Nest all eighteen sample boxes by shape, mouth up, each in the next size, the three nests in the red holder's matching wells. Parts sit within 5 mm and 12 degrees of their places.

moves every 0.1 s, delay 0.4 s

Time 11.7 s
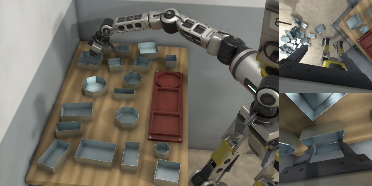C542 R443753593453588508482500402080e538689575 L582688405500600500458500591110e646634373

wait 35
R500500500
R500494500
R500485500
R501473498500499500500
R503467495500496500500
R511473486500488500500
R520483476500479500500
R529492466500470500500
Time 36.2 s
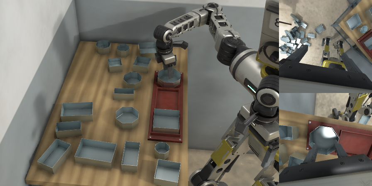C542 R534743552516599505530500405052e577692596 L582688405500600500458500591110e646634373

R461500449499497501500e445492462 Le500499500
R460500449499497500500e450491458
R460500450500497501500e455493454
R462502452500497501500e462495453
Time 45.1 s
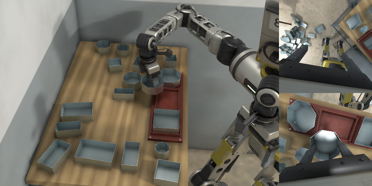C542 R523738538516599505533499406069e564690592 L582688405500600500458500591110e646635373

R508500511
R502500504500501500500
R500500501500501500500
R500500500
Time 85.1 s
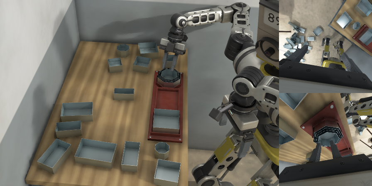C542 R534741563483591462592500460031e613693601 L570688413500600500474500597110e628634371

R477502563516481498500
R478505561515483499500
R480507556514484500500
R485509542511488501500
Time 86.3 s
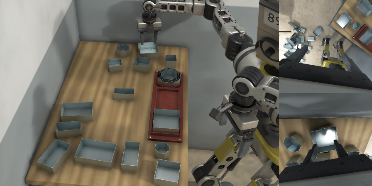C542 R515745614500600500599500512054e586689602 L570688413500600500474500597110e628634371

R500515500500499500500
R499520500
R499520500
R500516500
R500510500500500501526
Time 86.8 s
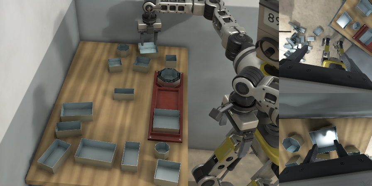C542 R515748614500600500599500512054e586689602 L570688413500600500474500597110e628634371

R500505500
hold
hold
hold
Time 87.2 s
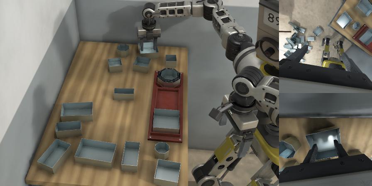C542 R515755614500600500599500513068e586689602 L570688413500600500474500597110e628634371

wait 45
R500500500
R500494500
R500484500e503502501
R500473499e503502501
R501467497e503501500
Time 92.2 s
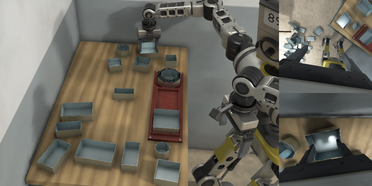C542 R515755614500600500599500513070e586689602 L570688413500600500474500597110e628634371

R502467486500501500500e504500501
R504473472500502500500e505500501
R505485455500502500500e506500501
R507495442500503500500e504500500
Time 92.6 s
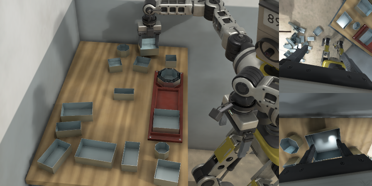C542 R515745614499600500599501513070e587690602 L570688413500600500474500597110e628634371

R508500435500503499500e500501500
R509500433499504499500e494500499
R508500432499504500500e487500498
R508500432499503500500
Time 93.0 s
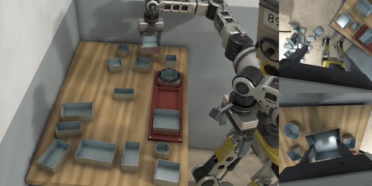C542 R517737596499600501600501509070e590690602 L570688413500600500474500597110e628634371

R508501432499503499500
R509501431499503499500
R509501432499503500500
R508500432499504500500
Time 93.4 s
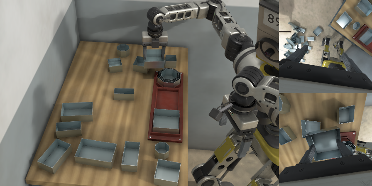C542 R521737567499600501600501504070e585690601 L570688413500600500474500597110e628635371

R508500432499504499500e449495476 Le500499500
R508500432499503499500e447493469
R508500433500503500500e446494461
R509500433500503500500e448495455
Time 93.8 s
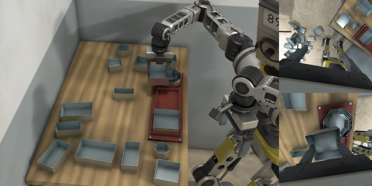C542 R525738538499600500600501499070e568689596 L570688413500600500474500597110e628634371

R508500436499503500500
R507500441499503500500
R505500456499503500500
R503500472
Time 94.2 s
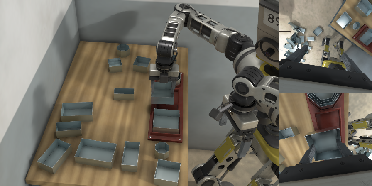C542 R529738510500600501600500494070e545687579 L570688413500600500474500597110e628634371

R501500487
hold
hold
hold
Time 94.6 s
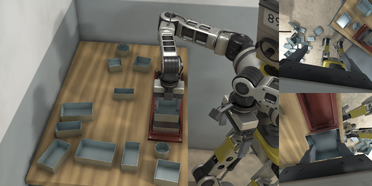C542 R531738490500600500600500491070e533686562 L570688413500600500474500597110e628634371

hold
hold
hold
hold
hold
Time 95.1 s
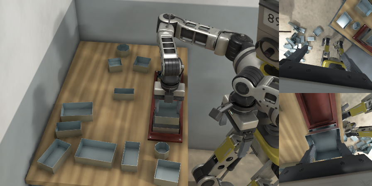C542 R531738489500600500600500491070e533686562 L570688413500600500474500597110e628634371

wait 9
R499504500
R499509500
R499514500
R500517500
R500518500
R500518500
R500516500
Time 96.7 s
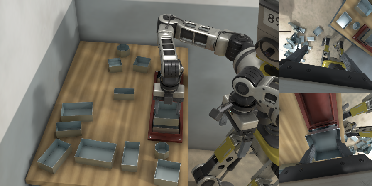C542 R531741489500600500600500491070e533688562 L570688413500600500474500597110e628634371

R500512500
R500508500
R500505500500501500490
R500502500500501500490
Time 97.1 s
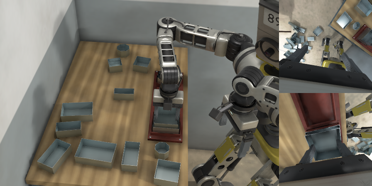C542 R531749489500600500600500491070e533691562 L570688413500600500474500597110e628634371

R501501500500500500490
R500501500500500500495
R500500500
hold
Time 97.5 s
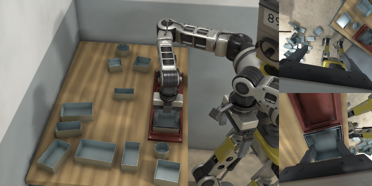C542 R531751489500600500599500490060e533693562 L570688413500600500474500597110e628634371

R500497500
R500487500
R500477499500500500490e498486499
R500477492
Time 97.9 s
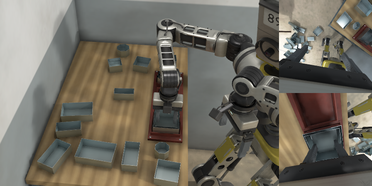C542 R531751489500600500599500490055e533693562 L570688413500600500474500597110e628634371

R499484482
R499493466500502499500
R498498451500503500500
R498500442500503500500
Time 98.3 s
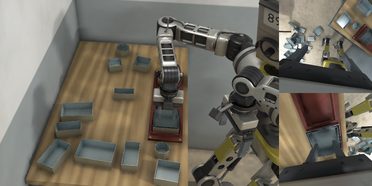C542 R531744488499600500599501490045e532688560 L570688413500600500474500597110e628634371

R497500439500503500500
R497500438500503500500
R497501437500503500500
R498503440499503500500
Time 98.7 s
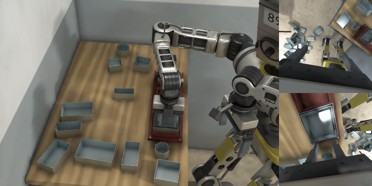C542 R530742469500600500599500486045e526688541 L570688413500600500474500597110e628634371

R498505445499503501500
R498507459499503501500
R498507474
R498504489
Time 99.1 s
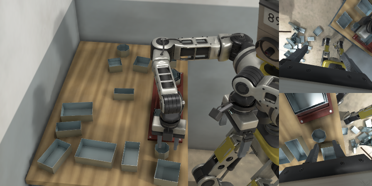C542 R529742443501600501598499482045e526688515 L570688413500600500474500597110e628634371

R499501497
hold
hold
R500507500
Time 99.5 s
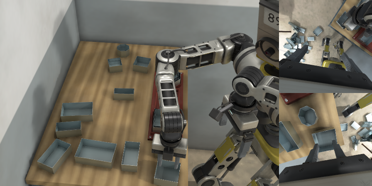C542 R529745430500600500598500479045e529689502 L570688413500600500474500597110e628634371

R501515500
R501520500
R500519500
R500516500
R500511500500500500526
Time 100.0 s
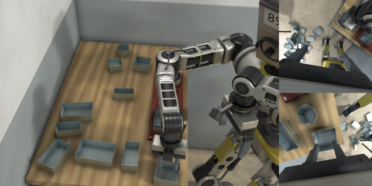C542 R529747430500600500598500479045e529691502 L570688413500600500474500597110e628634371

R500505500
hold
hold
hold
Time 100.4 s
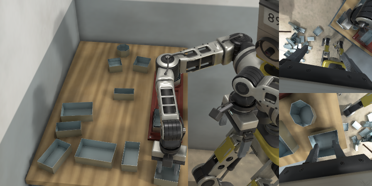C542 R529754430500600500598500479045e530695502 L570688413500600500474500597110e628634371

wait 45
R500499500
R500492500
R500483500
R500473501
R500468504
R500468515500499500500
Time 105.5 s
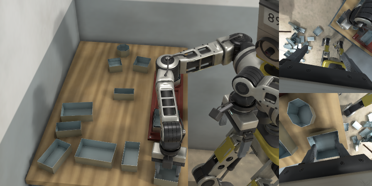C542 R529755430500600500598500479060e530694502 L570688413500600500474500597110e628634371

R501473527500498500500
R502484541500498500500
R502495552500497500500
R502500557500497500500
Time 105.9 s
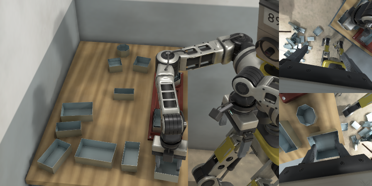C542 R529743431500600500598500479060e528688505 L570688413500600500474500597110e628634371

R502501558500497499500
R503501557500497499500e504500557
R503501557501497500500e509497557
R502500555501497500500
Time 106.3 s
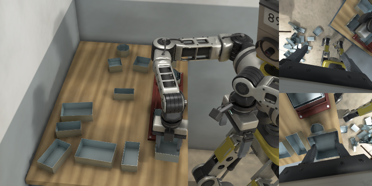C542 R530737450499600499599501483060e525686526 L570688413500600500474500597110e628634371

R502500551501497499500
R501500538
R501501524
R501500511500499500500
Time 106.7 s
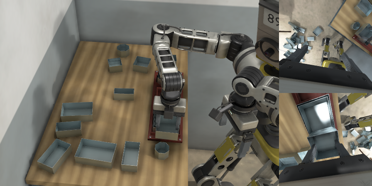C542 R531737475499600499599501487060e528686550 L570688413500600500474500597110e629635371

hold
hold
hold
hold
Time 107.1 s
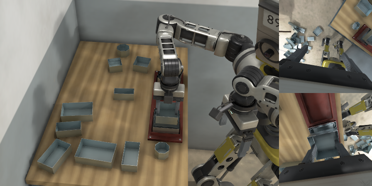C542 R531737489500600500599500490060e533687562 L570688413500600500474500597110e629635371

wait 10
R499504500
R499510500501500500500
R500519500
R500525500
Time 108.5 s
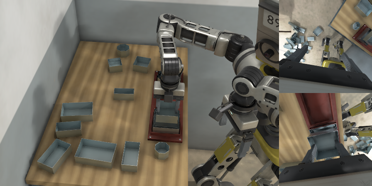C542 R531737489500600499600500490060e533687562 L570688413500600500474500597110e629635371

R500524500
R500519500
R500513500
R500507500500500500490
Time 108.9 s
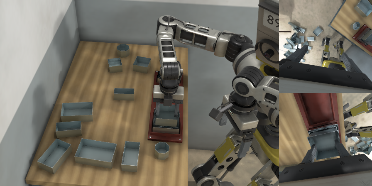C542 R531745489500600500600500490060e532690561 L570688413500600500474500597110e629635371

R500502500500500500490
R500500500500500500490
R500500500500500500495
R500498500
